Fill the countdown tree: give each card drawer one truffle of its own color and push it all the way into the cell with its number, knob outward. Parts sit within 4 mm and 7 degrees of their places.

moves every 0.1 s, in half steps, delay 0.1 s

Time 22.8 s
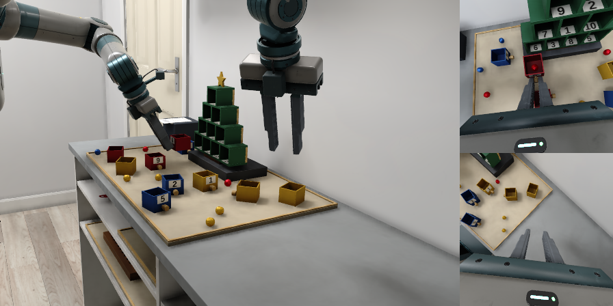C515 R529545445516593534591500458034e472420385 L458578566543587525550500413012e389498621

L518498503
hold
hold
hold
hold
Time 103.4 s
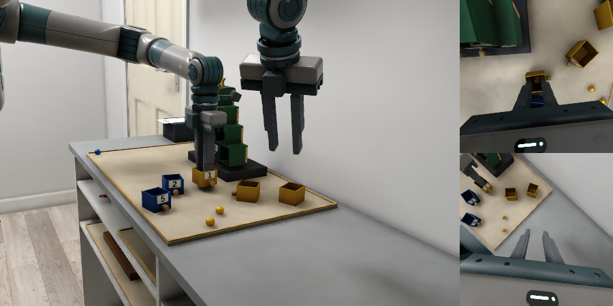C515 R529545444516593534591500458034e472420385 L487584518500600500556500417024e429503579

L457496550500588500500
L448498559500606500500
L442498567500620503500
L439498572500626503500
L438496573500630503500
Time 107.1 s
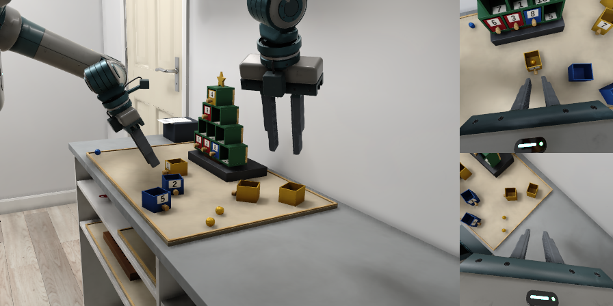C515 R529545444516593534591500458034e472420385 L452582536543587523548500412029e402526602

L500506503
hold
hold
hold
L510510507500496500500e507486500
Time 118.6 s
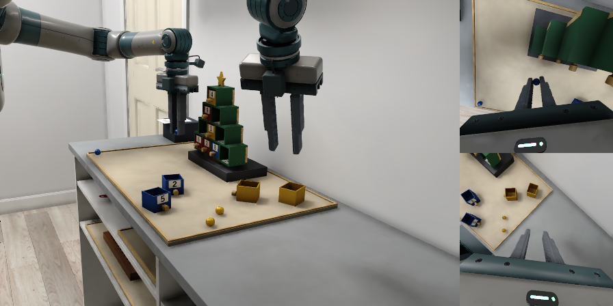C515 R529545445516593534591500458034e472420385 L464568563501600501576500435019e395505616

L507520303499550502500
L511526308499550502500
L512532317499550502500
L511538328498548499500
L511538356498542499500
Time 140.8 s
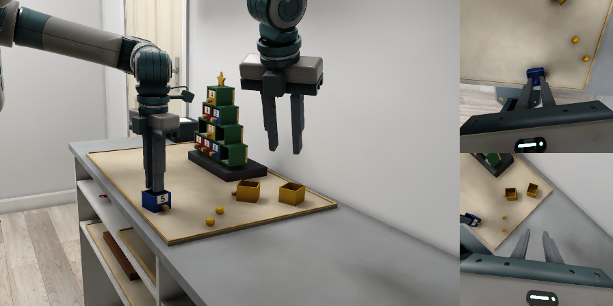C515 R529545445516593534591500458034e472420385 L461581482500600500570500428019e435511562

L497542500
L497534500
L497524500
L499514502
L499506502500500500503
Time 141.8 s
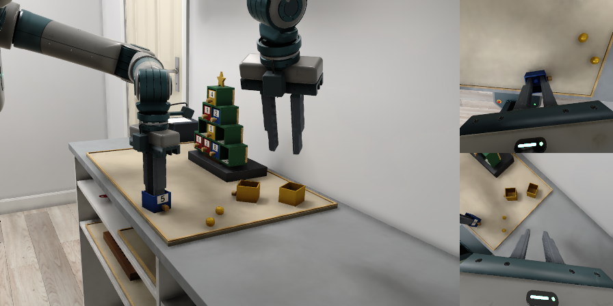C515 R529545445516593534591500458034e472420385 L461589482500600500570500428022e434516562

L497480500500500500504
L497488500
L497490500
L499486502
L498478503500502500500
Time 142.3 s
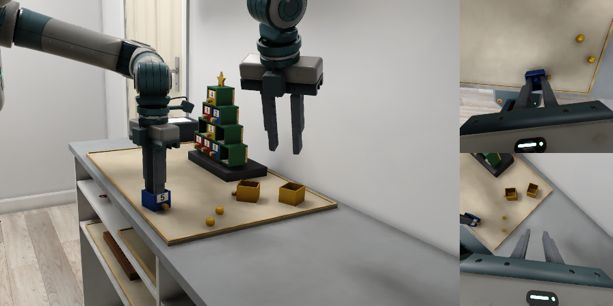C515 R529545445516593534591500458034e472420385 L461586482500600500570500428024e434513562

L500478513500512500500
L505482526500528500500
L511490546500550500500
L518494563500572500500
L524496585500596500500
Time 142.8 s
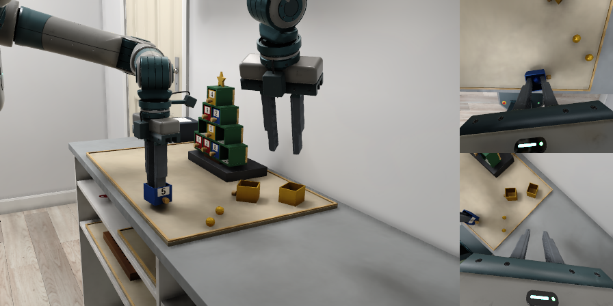C515 R529545444516593534591500458034e472420385 L462583485500600500561500421024e434510565

L528498599500612500500
L531498608500624500500
L533498612500628500500
L532498614500630500500
L532496614500630500500
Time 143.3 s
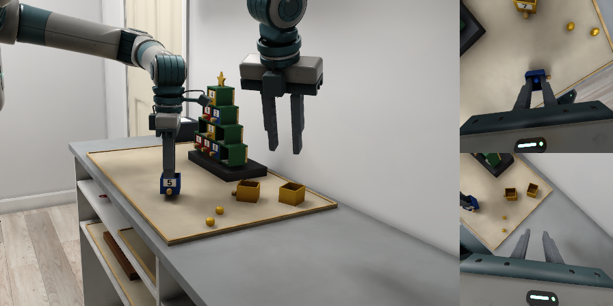C515 R529545445516593534591500458034e472420385 L468583502500600500496500400024e430504577

L530496607500622500500
L528496599500614500500
L523502582501594498500
L518508566501574498500
L510514543500550500500
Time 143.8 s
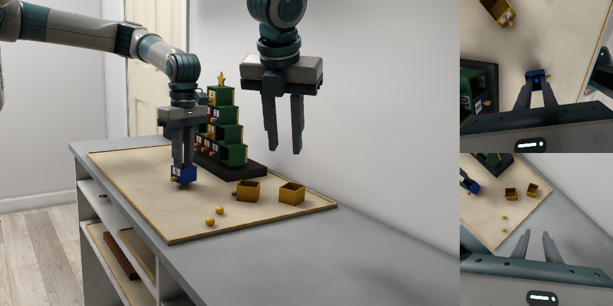C515 R529545445516593534591500458034e472420385 L474583522500600500427500432024e424499589

L506516525500530500495
L500512513
L498508506
hold
hold
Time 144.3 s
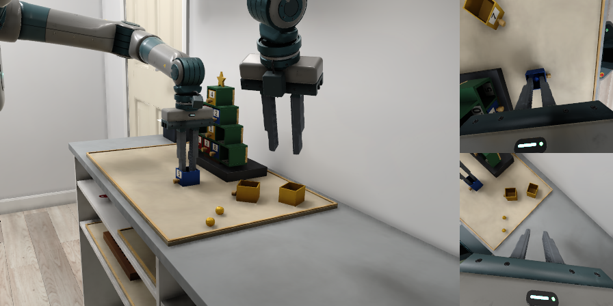C515 R529545445516593534591500458034e472420385 L475585527500600500414500450019e422500591

hold
L497488500
L497474500
L497460500
L496452499500498500500
L494456498497488498500
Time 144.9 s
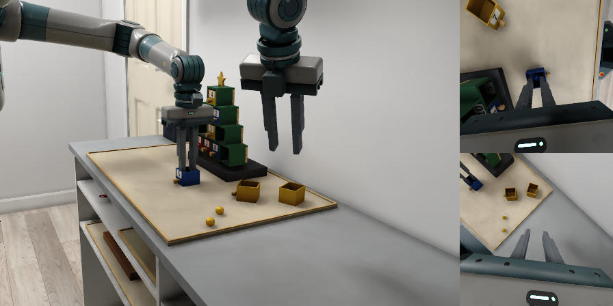C515 R529545445516593534591500458034e472420385 L475583528500600500414500450019e422499592

L490464493494474495500
L480480487487448488500
L469490482482422481500
L461498476478400473500e441586548
L456500472477386468510e430650533
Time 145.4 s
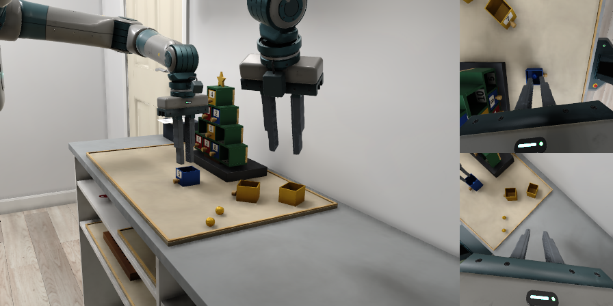C515 R529545444515593534591500458034e472420385 L473577526506600496426501433019e419497596

L454502471480380463500e435680506
L456502475486376459500
L458502476492374457500
L459504474500376457500
L468512479504388461500e533578410
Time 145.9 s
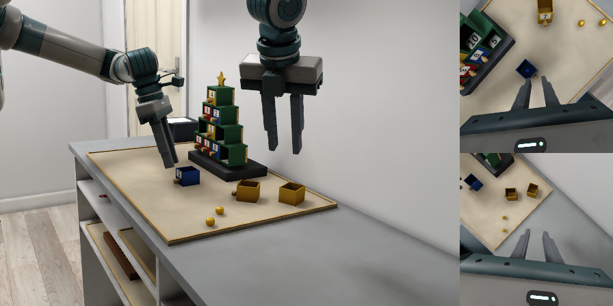C515 R529545445516593534591500458034e472420385 L465578521531595499493501400029e409523598

L480524487507408468500e544540418
L492530497507436478500e540506443
L502530504505462486500e530488470
L504522505e517486488
hold
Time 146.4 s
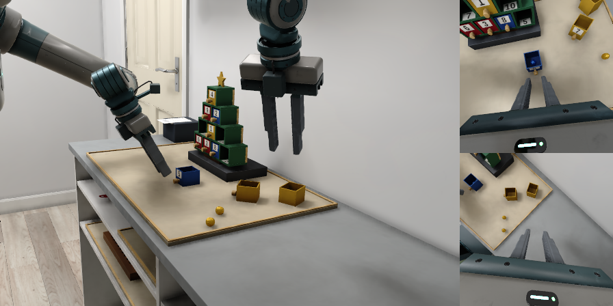C515 R529545444516593534591500458034e472420385 L462583518543587524548500412029e415532585

hold
hold
hold
L511512506e506484505
L522522511500498500500e511470508
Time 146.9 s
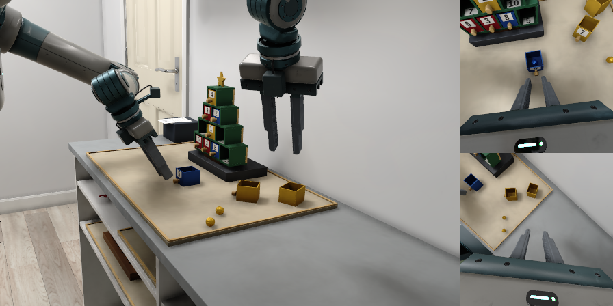C515 R529545445516593534591500458034e472420385 L462584519543586526551500414029e416531584

L529530514e516458509
L529530514e517456508
L520522510e514464505
L511514508e508476506
hold
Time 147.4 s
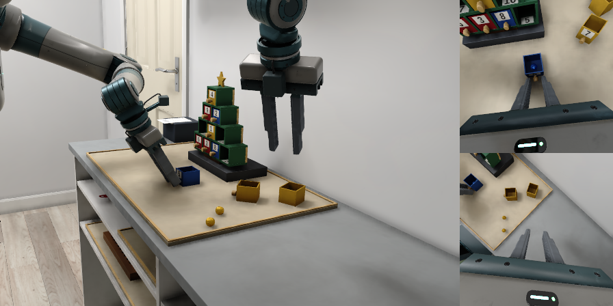C515 R529545445516593534591500458034e472420385 L468590521543586526552500414029e418525585

hold
hold
L497498500500498500472
hold
L498498499
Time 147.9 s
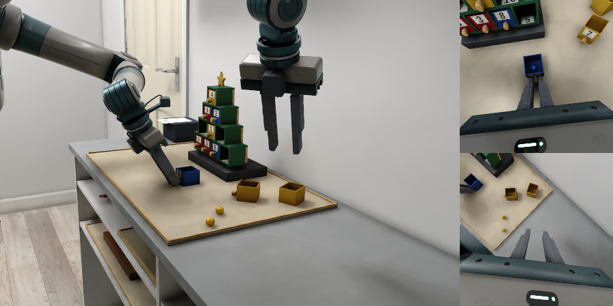C515 R529545445516593534591500458034e472420385 L468590522543586526552500415012e419523586

hold
hold
hold
L497482500
L499464502e512462507
L504440505500502500500e520432510
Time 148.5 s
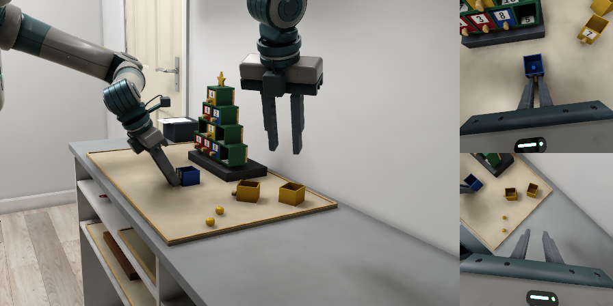C515 R529545445516593534591500458034e472420385 L468590521543587527552500415012e419523585

L510426510e522416514
L520434517500502500500
L530454523500502500500
L540476530
L548492533501504498500
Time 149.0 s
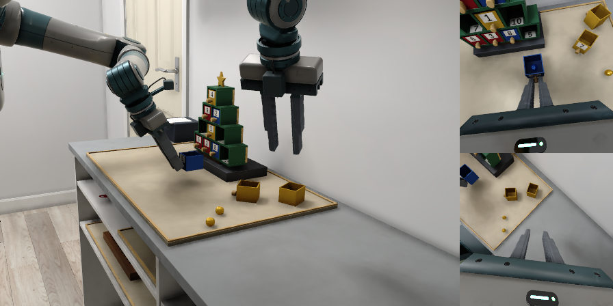C515 R529545444516593534591500458034e472420385 L471579523543587526551500414012e422511588

L551498536
L552500534
L546500529
L535498524
L522498514
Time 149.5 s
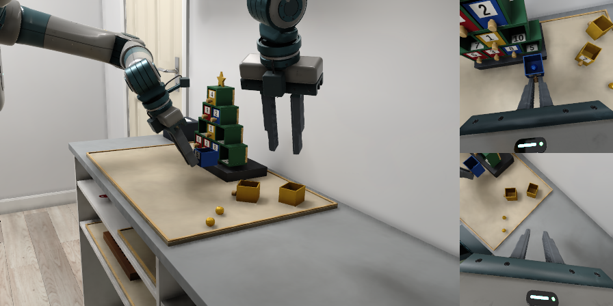C515 R529545445516593534591500458034e472420385 L480579529543586526550501413012e421509590

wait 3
L497498500
hold
hold
L500498503
L505498506
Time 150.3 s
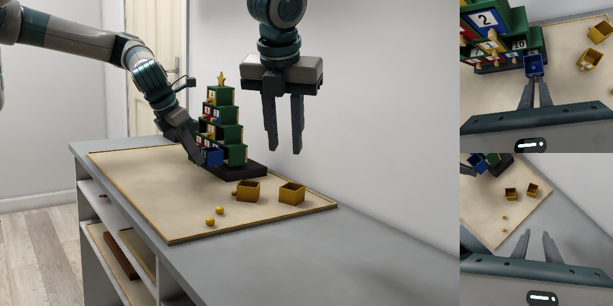C515 R529545445516593534591500458034e472420385 L483579531544586526550501413012e420508591

L514498511
L522498517
L533498522e500490503
L544498528e502490501
L552498531e503490500
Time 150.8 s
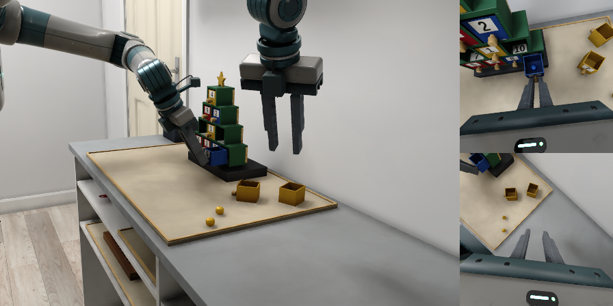C515 R529545445516593534591500458034e472420385 L486579533544586526550501413012e420508591

L553498532e502490501
L547498528
L536498522
L522498514
L511498508498500499510
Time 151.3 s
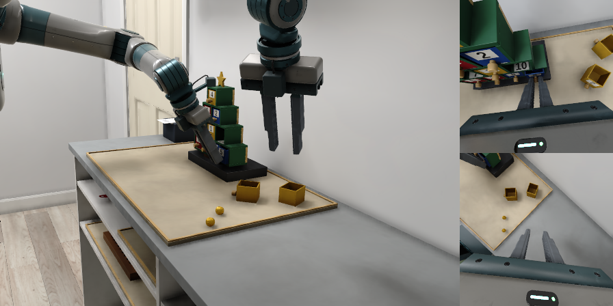C515 R529545445516593534591500458034e472420385 L496579539544586526550501413012e421506591

hold
hold
hold
hold
hold
L480494490
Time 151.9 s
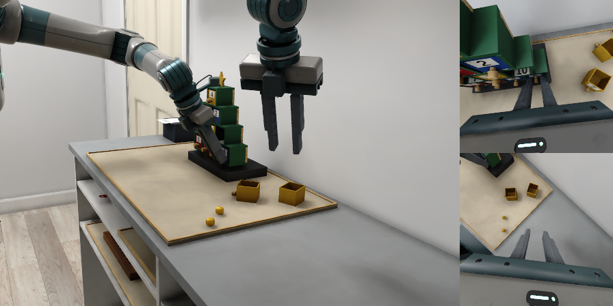C515 R529545445516593534591500458034e472420385 L498579540544586525550500413022e420506592

L460488480
L430474463
L407458450
L391442439e509478494
L387432438502500501513
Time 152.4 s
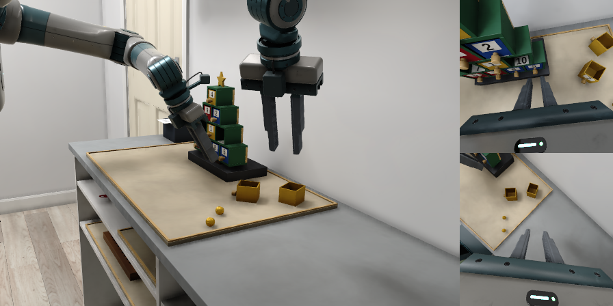C515 R529545445515593534591500458034e472420385 L490576535544586525550500413022e420506592

L402436447
L427448460502500501500
L455468476
L476482489
L488492496
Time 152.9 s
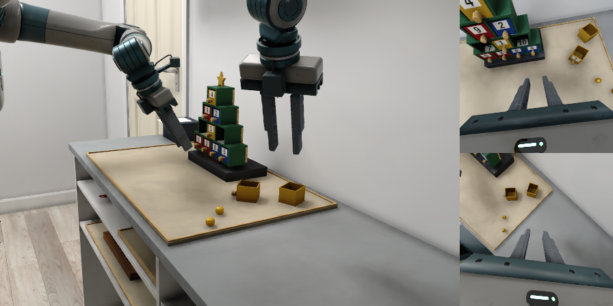C515 R529545444515593534591500458034e472420385 L473566525544586525549500413035e422501590

hold
hold
hold
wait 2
B500497500
B500489500
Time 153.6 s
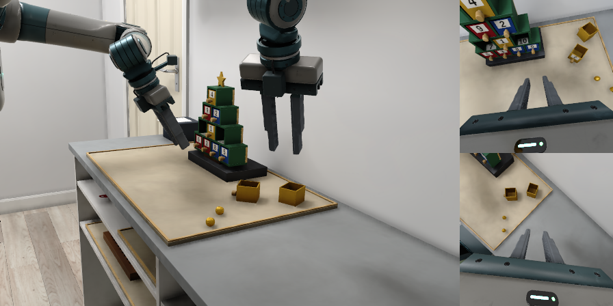C515 R529545445516593534591500458034e472420385 L472565525544586525550500413035e423501590

B500476500
B500464500
B500453499
B500445499
B500439500
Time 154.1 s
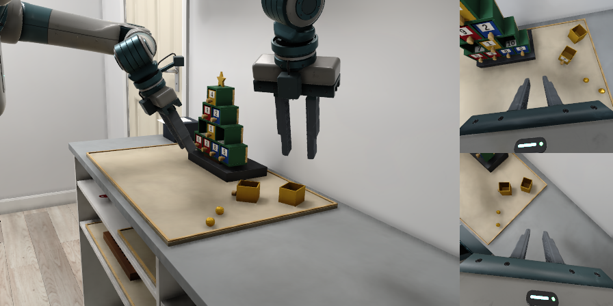C515 R535545433516593534591500458034e479420374 L479565514544586525550500413035e430501578

B500436500
B500436500
B500440499
B500445500
B500453500
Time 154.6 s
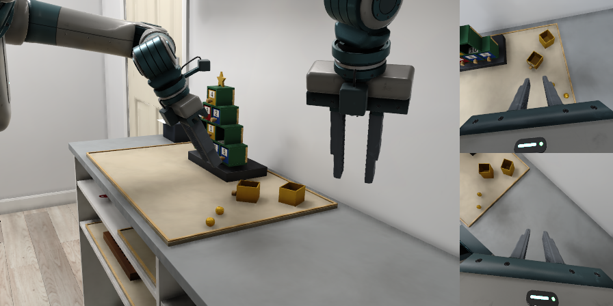C515 R551545405515593534591500458034e494420346 L495565485544586526550501413035e446501551

B500463500
B500475499
B500488500
hold
hold
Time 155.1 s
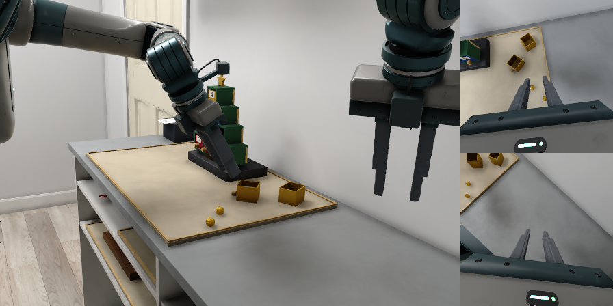C515 R560545390515593534591500458034e503420332 L504565471544586526550501413035e454501537

hold
hold
hold
hold
hold
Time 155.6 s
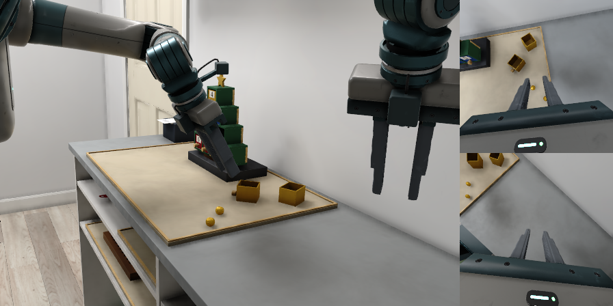C515 R560545391516593534591500458034e503420332 L503565471544586525550500413035e454501536

hold
L494502498498510503500
L493506492497524508500
L486516485494548518500
L481524478492574527500
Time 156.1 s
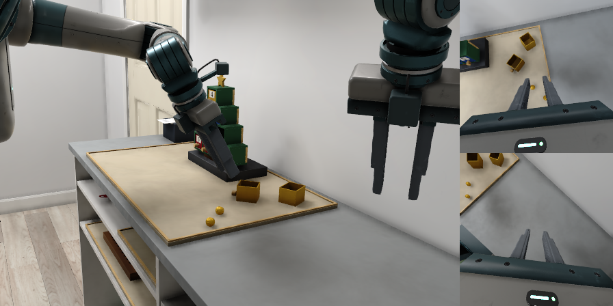C515 R560545391516593534591500458034e503420332 L503566471543587523546501411035e453501537

R497498500 L473532472492596537500
L471536468495612544500
L468538463500620547500e494472511
L468538463505624546500e515470486
L469536464512618544500
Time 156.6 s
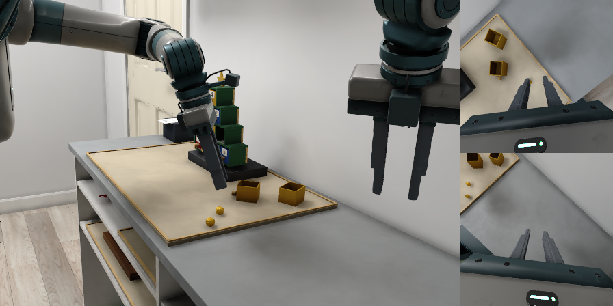C515 R560545391516593534591500458034e503420332 L499572466528596499489503401035e448498544

L471532468517610538500
L475526476516588529500
L482518484513564520500
L487510490507538510500
L491504496504520505500
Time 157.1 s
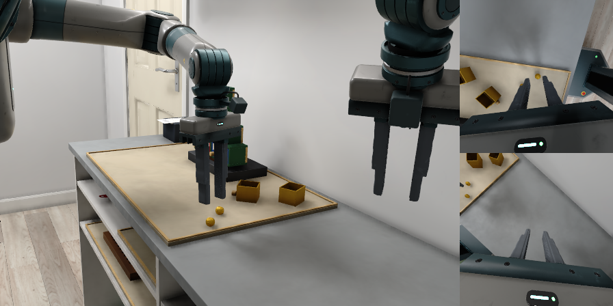C515 R560545391516593534591500458034e503420332 L495578460502600498430500429035e455494536

L496500499
hold
hold
hold
L497522500
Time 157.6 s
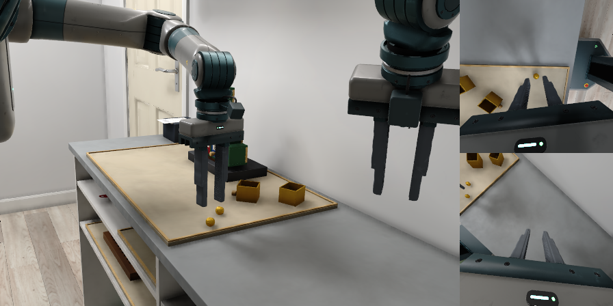C515 R560545391516593534591500458034e503420332 L494579460500600500424500436035e456494534

L499544502501500498500
L499564502
L499566502
L497552500
L497534500
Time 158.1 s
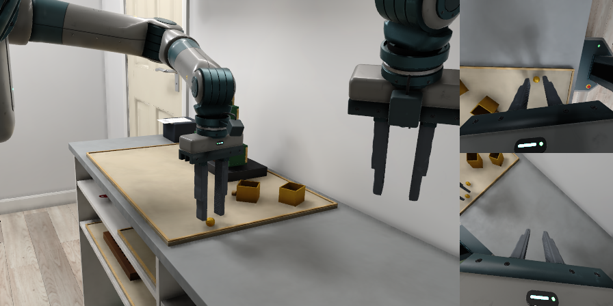C515 R560545391516593534591500458034e503420332 L494588460500600500424500436035e456499533

hold
hold
hold
L499500502500498500481
hold
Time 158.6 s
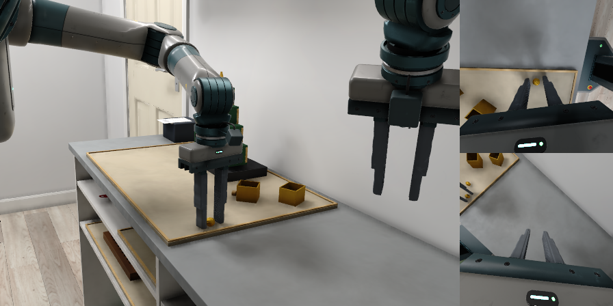C515 R560545391516593534591500458034e503420332 L494591460500600500423500436033e456502533

L497498500
L498498499500500500500
hold
hold
hold
hold
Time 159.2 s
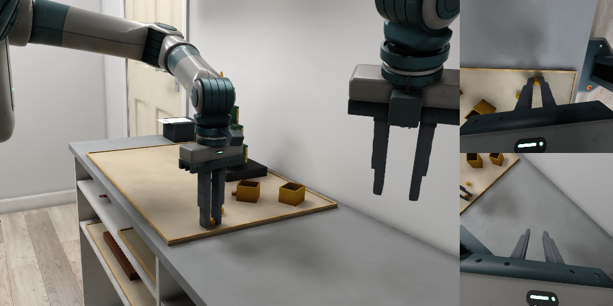C515 R560545391516593534591500458034e503420332 L494591460500600500424500435019e456502533

L497484500
L498466503500502500500
L505440514500508500500
L511422528500518500500
L527426558500538500500
L542442587500558500500
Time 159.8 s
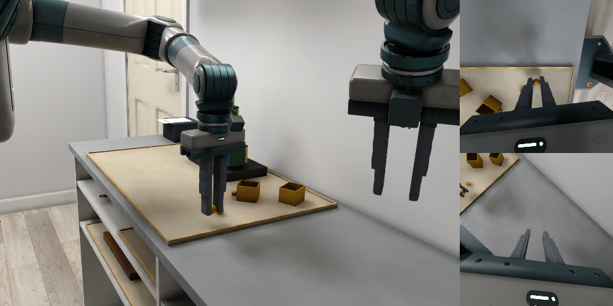C515 R560545391516593534591500458034e503420332 L495583462500600500421500439019e456498534

L558466616500576500500
L568482633500588500500
L573490640500592500500
L573494640500592500500
L563498622501582498500
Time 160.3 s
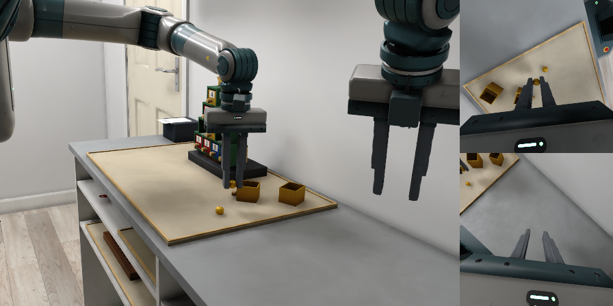C515 R560545391516593534591500458034e503420332 L507577484500600500401500485019e450491543

L550502600501568498500
L532506567501546498500
L517508540501528498500
hold
hold
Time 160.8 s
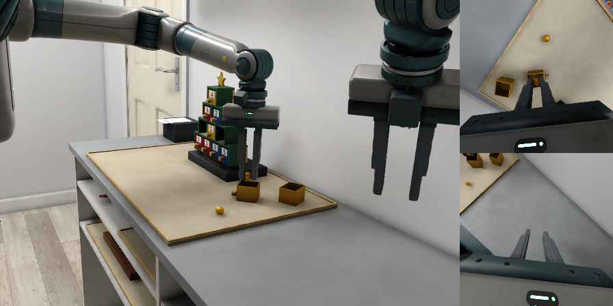C515 R560545391516593534591500458034e503420331 L515578500500600500402500521019e447492547

hold
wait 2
L499506502
L499516502499500502500
L499530502
L499542502
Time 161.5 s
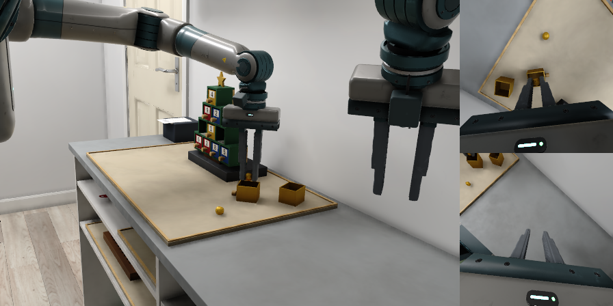C515 R560545391516593534591500458034e503420331 L515579500500600500403500523019e447492547

L497548500e504528491
L497546500e503522492
L497536500
L497526500
L497516500
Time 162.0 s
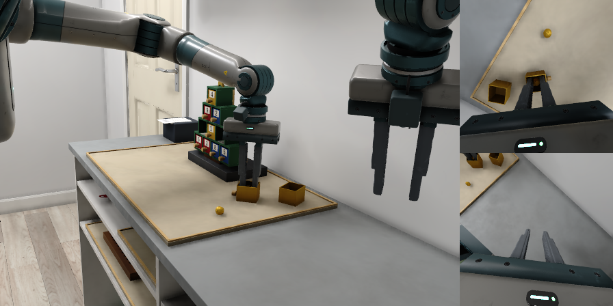C515 R560545391516593534591500458034e503420331 L515588500499600500403499523019e447496546

L497508500500500500510
L496502502500500500503
hold
L497498500
hold
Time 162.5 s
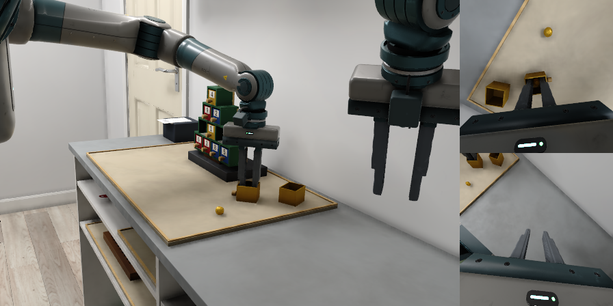C515 R560545391516593534591500458034e503420331 L515590500499600500403499523019e447498545

hold
hold
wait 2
L497482500
L497462500
L499438502
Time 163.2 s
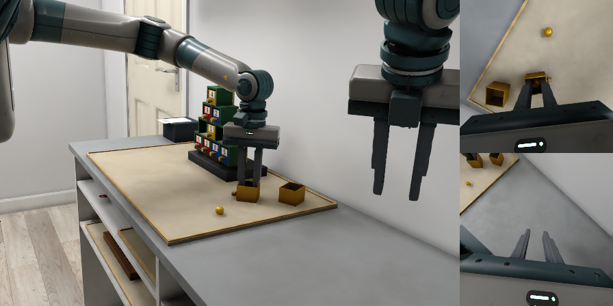C515 R560545391516593534591500458034e503420331 L515590500499600500403499523022e447497545

L496428502498498499500
L493436502496488499500
L486454502492474501500
L475474504482448501500
L464488508473422500500
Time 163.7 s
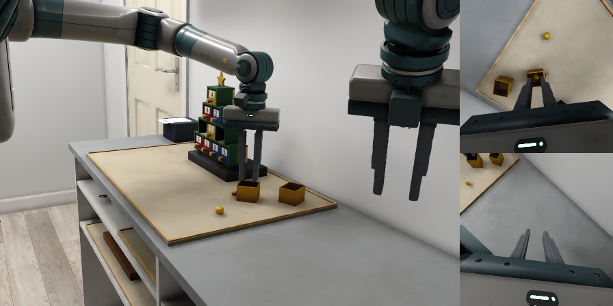C515 R560545391516593534591500458034e503420331 L515579500500600498402500518022e446492548

L454496511466396495500
L448502513462382491506
L446502512460376483500
L446502512461376478500e361560586
L448502509465380474500e357598568
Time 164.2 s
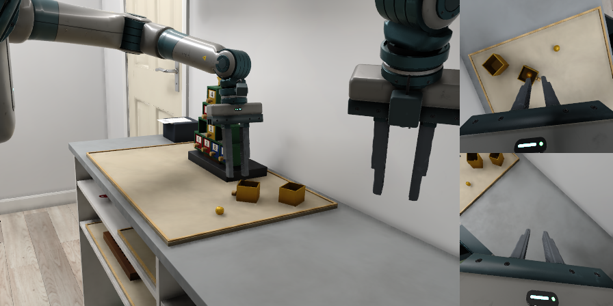C515 R560545391515593534591500458034e503420331 L508578502511598481410502457028e430496561

L451504508470384470500e362632544
L464512508477396470500e386632522
L478524509485410474500
L494528505490436480500
L504530501494460488500
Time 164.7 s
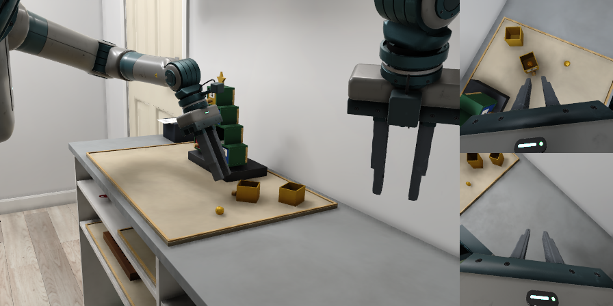C515 R559545391516593534591500458034e503420331 L499580504542589483461501408028e407516570

L508524499
hold
hold
hold
hold
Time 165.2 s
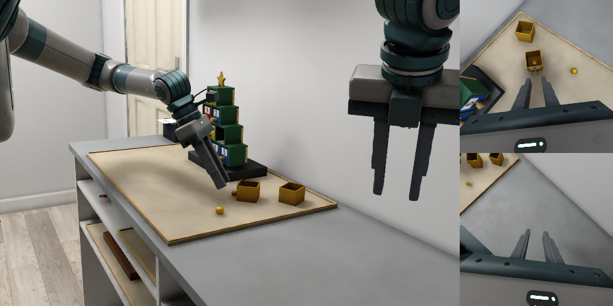C515 R560545391516593534591500458034e503420331 L500585504549587489478500402028e405523568

L510510497
L522520494500502500500
L532528491
L532528491
L523522492
hold
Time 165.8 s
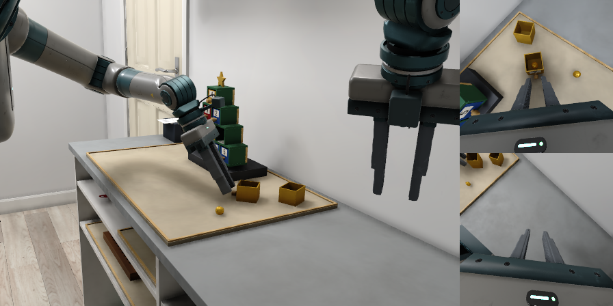C515 R560545391516593534591500458034e503420331 L505588503548587489477500403028e408525566

L504506498
hold
hold
L500498500501500498472
hold
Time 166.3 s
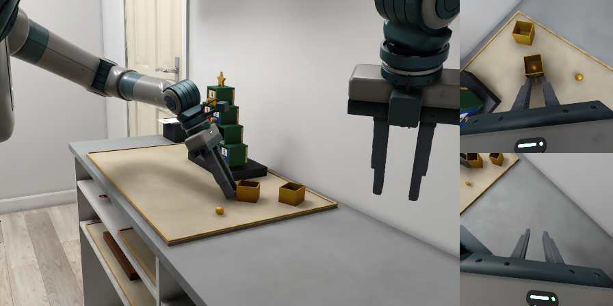C515 R560545391516593534591500458034e503420331 L506590502549587489477500403028e409526565

hold
L497498500
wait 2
L497482500
L496464502
L492438507498498499500
